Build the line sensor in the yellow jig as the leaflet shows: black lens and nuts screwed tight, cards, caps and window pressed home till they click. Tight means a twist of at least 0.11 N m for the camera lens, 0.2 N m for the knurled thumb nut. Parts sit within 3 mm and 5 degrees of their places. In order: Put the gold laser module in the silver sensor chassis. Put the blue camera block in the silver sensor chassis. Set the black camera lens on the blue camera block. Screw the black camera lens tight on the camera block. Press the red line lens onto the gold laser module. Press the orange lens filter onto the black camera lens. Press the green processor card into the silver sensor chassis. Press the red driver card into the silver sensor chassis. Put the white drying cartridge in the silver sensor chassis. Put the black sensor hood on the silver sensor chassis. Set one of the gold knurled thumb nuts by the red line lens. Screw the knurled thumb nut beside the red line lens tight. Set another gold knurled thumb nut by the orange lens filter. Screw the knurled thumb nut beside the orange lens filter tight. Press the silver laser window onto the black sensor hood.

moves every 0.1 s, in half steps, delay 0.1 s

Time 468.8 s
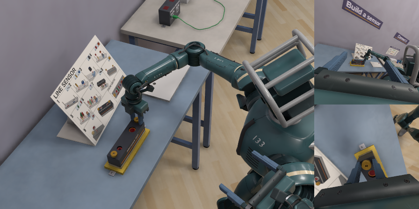C547 R460828537500600500585500447034e524773577 L535718396436507576574479564110e561786334

R500500502500394500500
R500500500500390498500
R500500500500390498500
R500500500500390500500
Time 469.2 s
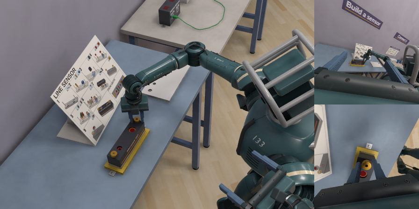C547 R460828537500600500599500514034e524773577 L535718396436507576574479564110e561786334

R500500500500390500500
R500500500500390498500
R500502500500390498500e500494500
R500502500500390498500
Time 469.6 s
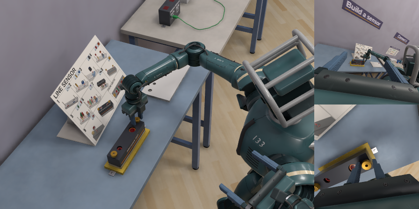C547 R460829537500600500556500583034e524773577 L535718396436507576574479564110e561786334

R500500500500390500500
R500498500500388500500
R500498500500390498500
R500500500500390498500
